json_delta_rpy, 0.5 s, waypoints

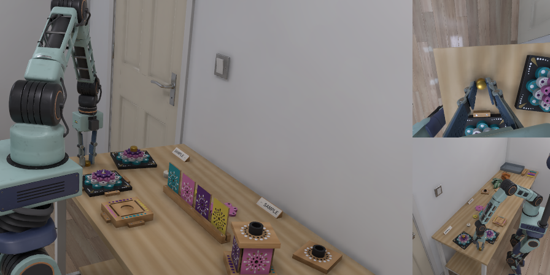R 383 376 26, 0 0 -100, 100 4 0, 27. Base. Camera -448 -1085 723, 66 67 -33, 73 -67 10

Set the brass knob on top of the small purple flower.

{"arm": {"position": {"x": -3.8, "y": -22.5, "z": 45.8}, "rotation": {"roll": 0.1, "pitch": -0.1, "yaw": 8.1}, "grip": 0.08}}
